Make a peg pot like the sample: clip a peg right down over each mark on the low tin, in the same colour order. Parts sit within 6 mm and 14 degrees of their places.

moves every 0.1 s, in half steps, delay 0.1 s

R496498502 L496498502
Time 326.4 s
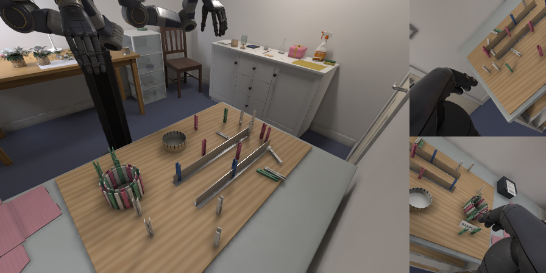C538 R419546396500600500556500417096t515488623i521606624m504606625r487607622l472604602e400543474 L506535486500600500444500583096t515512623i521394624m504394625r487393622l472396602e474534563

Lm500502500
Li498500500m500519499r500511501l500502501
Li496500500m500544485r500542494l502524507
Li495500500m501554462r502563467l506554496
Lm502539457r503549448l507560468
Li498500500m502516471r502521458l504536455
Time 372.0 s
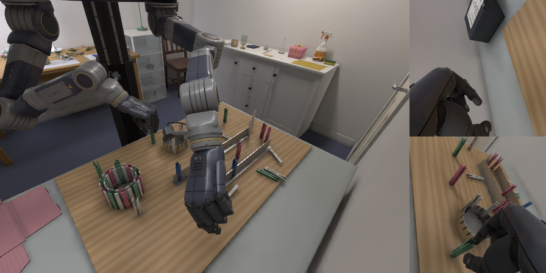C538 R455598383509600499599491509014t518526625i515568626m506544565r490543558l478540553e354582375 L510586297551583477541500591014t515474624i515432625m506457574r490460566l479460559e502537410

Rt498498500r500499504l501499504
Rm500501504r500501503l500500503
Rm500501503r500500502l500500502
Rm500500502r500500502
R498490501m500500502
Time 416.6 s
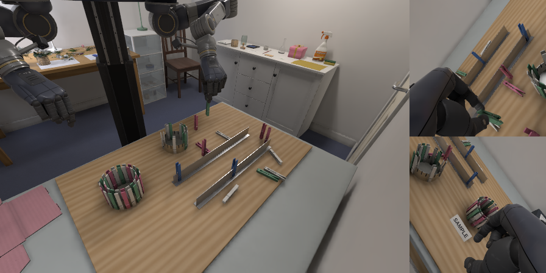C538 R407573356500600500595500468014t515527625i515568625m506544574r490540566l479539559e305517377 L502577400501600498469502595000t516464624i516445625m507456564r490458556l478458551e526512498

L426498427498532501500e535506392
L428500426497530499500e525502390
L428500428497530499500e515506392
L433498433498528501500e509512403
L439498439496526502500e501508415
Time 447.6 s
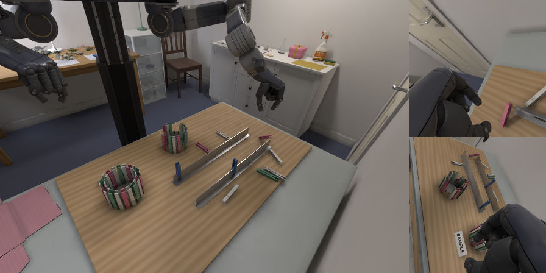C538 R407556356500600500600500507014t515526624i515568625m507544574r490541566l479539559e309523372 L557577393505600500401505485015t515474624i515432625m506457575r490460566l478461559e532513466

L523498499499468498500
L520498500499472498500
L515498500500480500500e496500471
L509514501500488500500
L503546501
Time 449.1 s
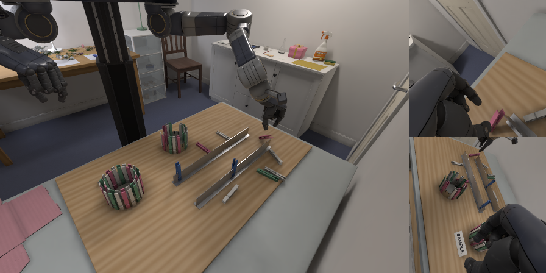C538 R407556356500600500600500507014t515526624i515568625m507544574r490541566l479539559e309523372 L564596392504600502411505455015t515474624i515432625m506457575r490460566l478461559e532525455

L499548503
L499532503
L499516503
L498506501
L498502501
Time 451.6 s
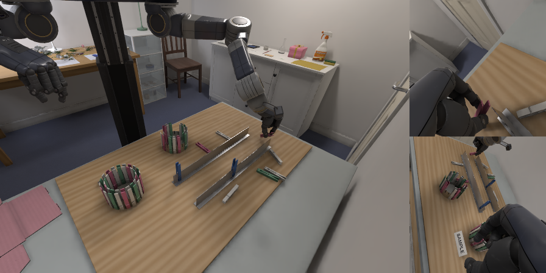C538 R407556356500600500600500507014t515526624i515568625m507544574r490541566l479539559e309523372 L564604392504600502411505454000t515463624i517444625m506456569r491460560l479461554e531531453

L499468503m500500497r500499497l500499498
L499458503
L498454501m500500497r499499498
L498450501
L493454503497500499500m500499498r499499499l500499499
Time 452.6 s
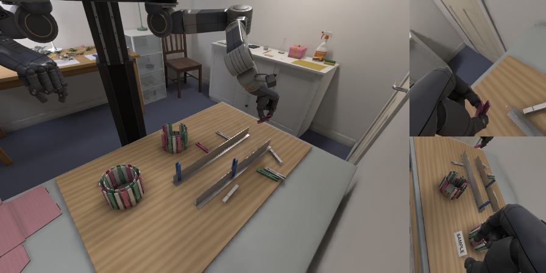C538 R407556356500600500600500507014t515526624i515568625m507544574r490541566l479539559e309523372 L553587392513598486411505454000t515463624i517444625m507455563r490457556l478459551e533521462

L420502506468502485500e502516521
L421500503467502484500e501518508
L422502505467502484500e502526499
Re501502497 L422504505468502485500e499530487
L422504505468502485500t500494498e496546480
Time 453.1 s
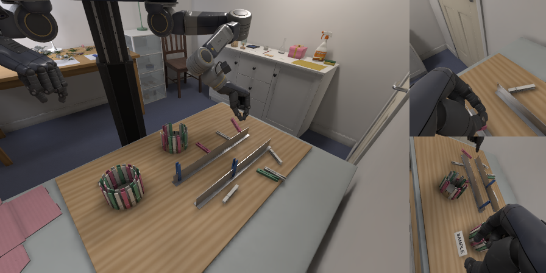C538 R407556356500600500600500507014t515526624i515568625m507544574r490541566l479539559e309523372 L534587392525588459411504454000t516459623i517448623m507455563r490457556l478459551e533525465

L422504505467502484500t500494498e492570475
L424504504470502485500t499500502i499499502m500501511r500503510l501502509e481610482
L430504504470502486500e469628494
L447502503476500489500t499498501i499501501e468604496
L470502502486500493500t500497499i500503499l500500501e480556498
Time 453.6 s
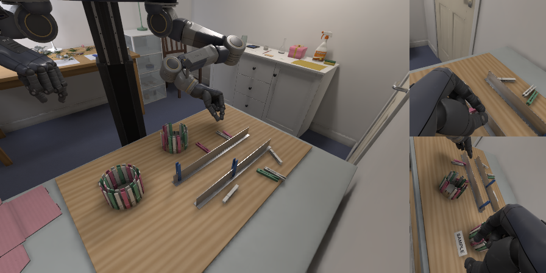C538 R407556356500600500600500507014t515526624i515568625m507544574r490541566l479539559e309523372 L514588392535568436411503455000t515460625i516446626m507457573r490460565l479461559e529549462

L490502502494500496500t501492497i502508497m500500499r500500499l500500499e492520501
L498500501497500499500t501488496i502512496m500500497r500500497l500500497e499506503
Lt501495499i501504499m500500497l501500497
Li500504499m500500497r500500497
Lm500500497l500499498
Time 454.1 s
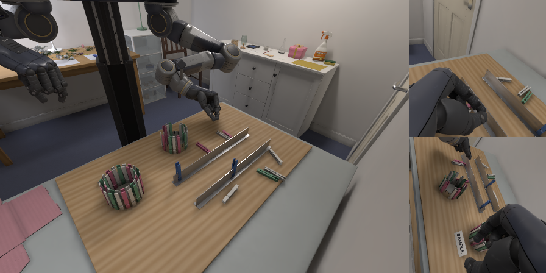C538 R407556356500600500600500507014t515526624i515568625m507544574r490541566l479539559e309523372 L512588392536564433411503455000t515459625i517448626m507456571r490460563l479461557e526556461

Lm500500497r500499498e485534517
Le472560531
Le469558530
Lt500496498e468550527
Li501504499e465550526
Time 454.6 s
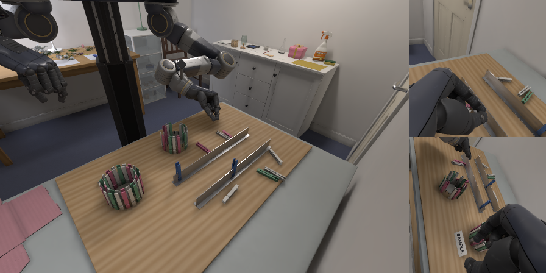C538 R407556356500600500600500507014t515526624i515568625m507544574r490541566l479539559e309523372 L512588392536564433411503455000t515459625i516447626m507456568r490459561l478460555e522566466

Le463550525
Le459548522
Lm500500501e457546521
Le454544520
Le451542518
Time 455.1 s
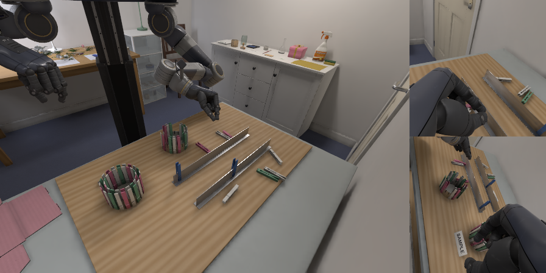C538 R407556356500600500600500507014t515526624i515568625m507544574r490541566l479539559e309523372 L512588392536564433411503455000t515459624i517448626m507456568r490459561l478460555e511579473

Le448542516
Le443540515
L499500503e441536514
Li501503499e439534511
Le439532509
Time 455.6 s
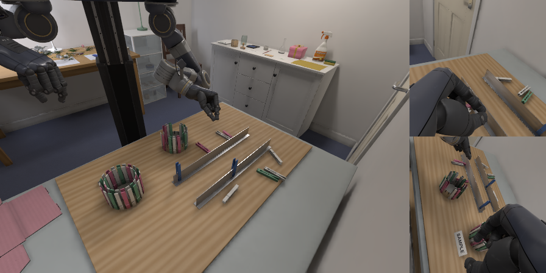C538 R407556356500600500600500507014t515526624i515568625m507544574r490541566l479539559e309523372 L512588392536564433411503455000t515459624i517448626m507456568r490459561l478460555e496590478

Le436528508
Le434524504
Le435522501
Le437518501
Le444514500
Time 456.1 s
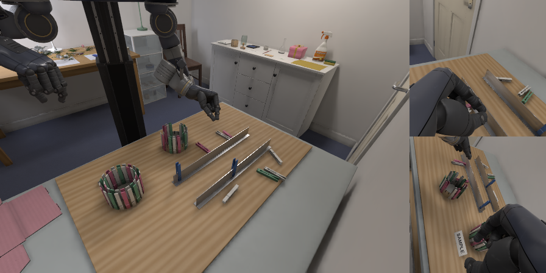C538 R407556356500600500600500507014t515526624i515568625m507544574r490541566l479539559e309523372 L512588392536564433411503455000t515459624i518448626m507456568r490459561l478460555e475599479

Lt500497499e451510497
L502498510503494501500t501501499i500499499m500500501r500500501l501500501
L508498518506486504500t500509500i498491500m500500504r500500502l500500502
L509498527509478507500t500515500i498484500m500500505r500501505e383504450
L511498537514472507500t500514500m500500504l500500502e355490429
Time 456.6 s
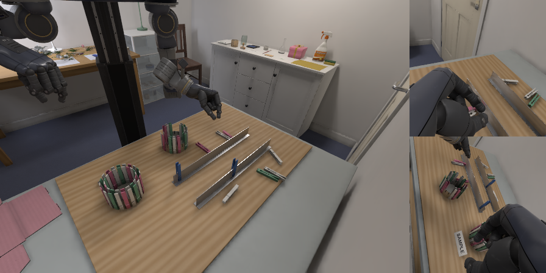C538 R407556356500600500600500507014t515526624i515568625m507544574r490541566l479539559e309523372 L513588394540567438414503449000t515464624i517442625m507456571r490459562l478460557e462601476

L515498539515468509500t500508500i499492500r500500502e359474414
L515500539513468510500r500500501l500500501e386462409
L513498531510474509500e420460423
L512502523508482508500l500501501e447466442
L508522514503490503500t500499500e468480481
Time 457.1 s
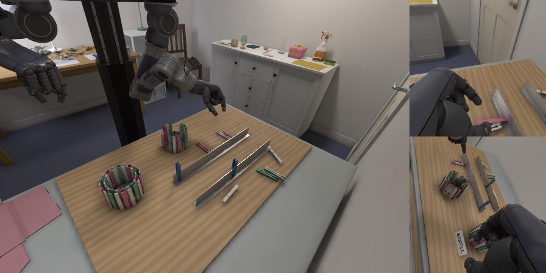C538 R407556355500600500600500507014t515526624i515568625m507544574r490541566l479539559e309523372 L517588404547578458430504428016t515475624i515431626m507456574r490460566l478460558e429594455

L501544508
L500556504500498500500l501500501
L502554504
L501534502
R501500502 L501512502
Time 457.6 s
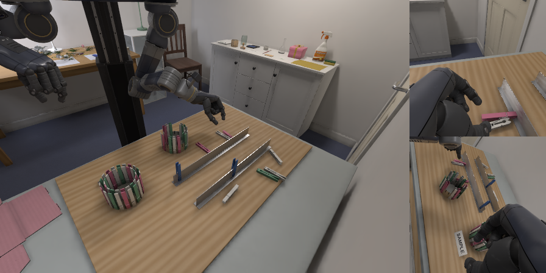C538 R407556356500600500600500507014t515526624i515568625m507544574r490541566l479539559e309523372 L517600405548579461433504426015t515474624i515431626m507456574r490460566l479461560e426593458

hold
hold
L499528503
L499554503
L501554502500502500500
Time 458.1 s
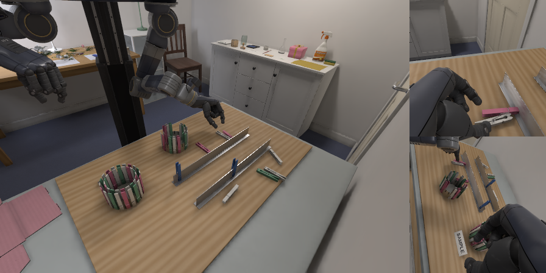C538 R407556355500600500600499507014t515526624i515568625m507544574r490541566l479539559e309523372 L517605405548579461433504426015t515474624i515431626m507456574r490460566l479461560e427594461

L501540502
L499528503
L500518504
L500510504
hold
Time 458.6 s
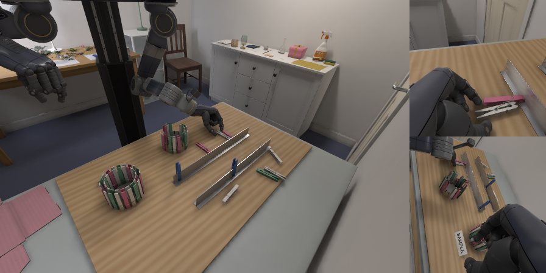C538 R406556356501600500600499507014t515526624i515568625m507544574r490541566l479539559e309523372 L517613405548578460432504427015t518474624i515431626m507456574r490460566l479461560e427594466

Lt497500501
Lt497499500i500503499
Lt498494499i501508498m500500498r500499498l500500498
L503508501t498490497i501512497m500500497r500500497l500500497
Li501509498m500500497r500500497
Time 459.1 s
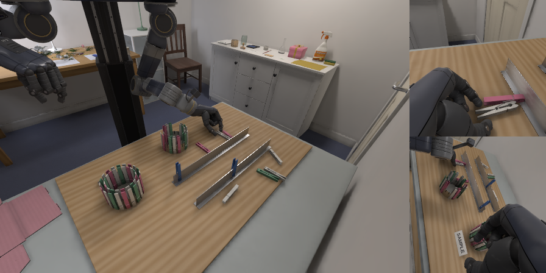C538 R407556356501600500600499507014t515526624i515568625m507544574r490541566l479539559e309523372 L517613405547578460432503427010t518472624i516437624m507456573r490460565l479461559e427594466

Li501506499m500500497r500500497l501500497
Lt497495499m500500497r500500497
Lm500500497r500500497l501499498
Lt497494499i500504499m500500497r500500497l500500498e527512512
Li500505499m500500497l500500498e552520526
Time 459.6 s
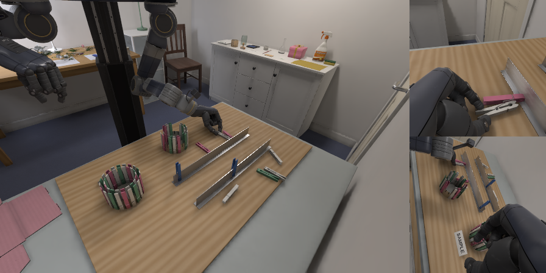C538 R407556355501600500600499507014t515526624i515568625m507544574r490541566l479539559e309523372 L517613405548578460432504427002t519466623i517442624m507456567r490460560l479460554e429595467

Lt497494499m500500497r500499497l500500498e559520527
Lt498493498i501506498m500500497l500499498e560518524
Lm500499498e559514521
Lt498492498i501506498m500499498r499499499l500499499e553510517
Ll500499499e545508514
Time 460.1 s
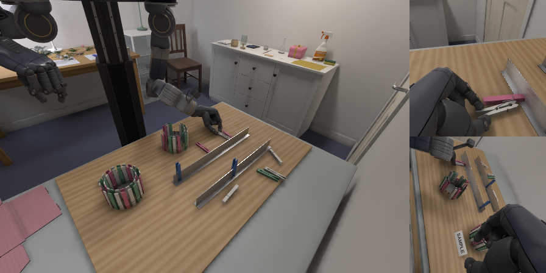C538 R407556356501600500600499507014t515526624i515568625m507544574r490541566l479539559e309523372 L517613405548578460432504427002t518466623i516443624m507456563r491459557l479459552e442599473

Le536506509
L502502504r500498499
L502496504
L502490504
L502482504t499496499i500504499
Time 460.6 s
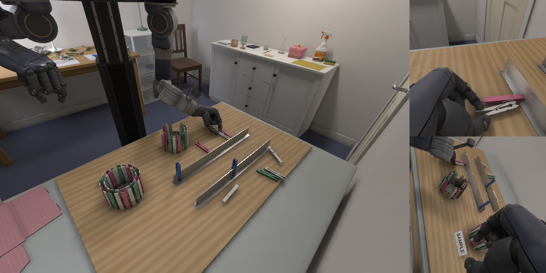C538 R407556355500600500600500507014t515526624i515568625m507544574r490541566l479539559e309523372 L517613405548579460432504427002t517466623i516443624m507455563r490457556l478458551e449601475

L499476503t500499500i500501500m500500501r500500501l500500501
L501474502m500500502r500501502
L501470502t501498500m500501503r500501502l501501502
L501460502r500501502e557498491
L501452502t499498500m499500502
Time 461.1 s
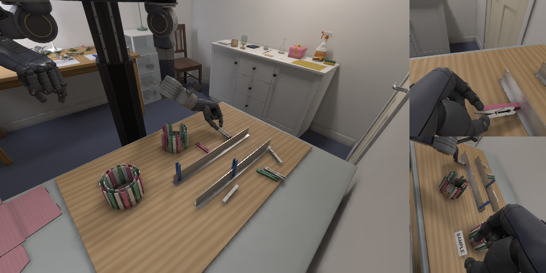C538 R407556356500600500600500507014t515526624i515568625m507544574r490541566l479539559e309523372 L517605405548579461432504427001t517465623i516443624m507456565r490458558l478459552e458601474

L501450502t498498500i500502500l500500501
L500454504501502502500t498498501i499500501m500500509r500501508l500502507
L499464503501508502500i500500501e524498485
L499474503503514503500t500497501i500502501m500500506r500501505e498502494
L499488503507522506500t500496500
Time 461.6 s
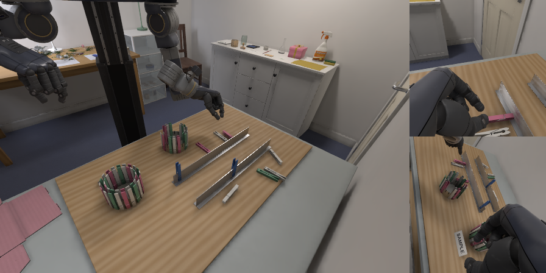C538 R407556356500600500600500507014t515526624i515568625m507544574r490541566l479539559e309523372 L517594405545580459429504429000t515463624i516443625m507456574r490459566l479461559e471600470

L499496503504518505500t500495500i500504500
L499500503501508502500t500498500
Lt500494498i501506498m500500499r500500499l500500499
L501500502t501490496i502511496m500500497r500500497l501500497
L501502502t501488496i502512496r500500498l501500498
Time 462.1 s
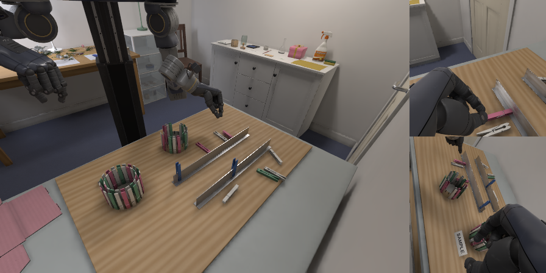C538 R407556356500600500600500507014t515526624i515568625m507544574r490541566l479539559e309523372 L516593405538582457422504437000t515458624i517448625m506456573r490460565l479461559e468600471

L500510500t501494498i501506498
L499520498497498499500t500505500i499496500m500500501r500500501l500500501
L500530496497498497500t500512500i499489500m500500503r500500502
L499542494497498497500t500512500i499489500l500500501
L501546493497498497500t500508500l500500501
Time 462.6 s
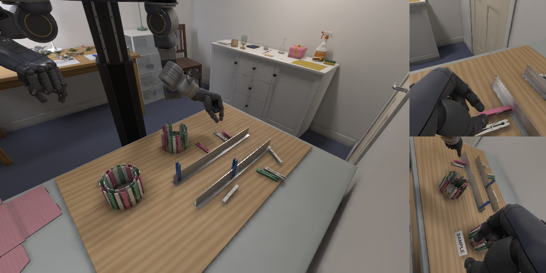C538 R407556356500600500600500507014t515526624i515568625m507544574r490541566l479539559e309523372 L516600404540581456423504436005t515468624i516439625m506456574r490460565l479461559e460601473

L501544493497498497500
L500534496497498497500
L501526497
L500528500
L501532502
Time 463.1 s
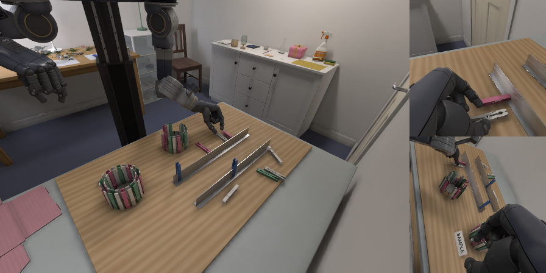C538 R407556356500600500600500507014t515526624i515568625m507544574r490541566l479539559e309523372 L517608402542579455424504435009t515471624i516436625m506456575r490460566l479461559e452601475

L502526504
L500518504
L499510503
hold
Lt497497500i500504500
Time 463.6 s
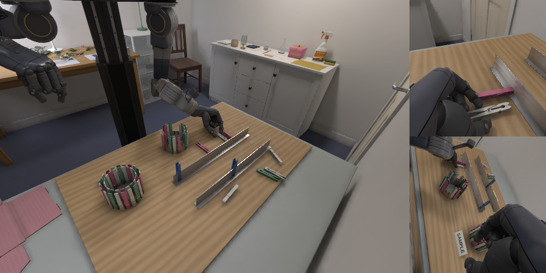C538 R407556356501600500600499507014t515526624i515568625m507544574r490541566l479539559e309523372 L516613402542579455424504435009t518470624i516436625m506456575r490460566l479461559e447600476

hold
Li500505500
Lt497497500i500505500
Lt497497500i500506500
Lt498496500i501507500
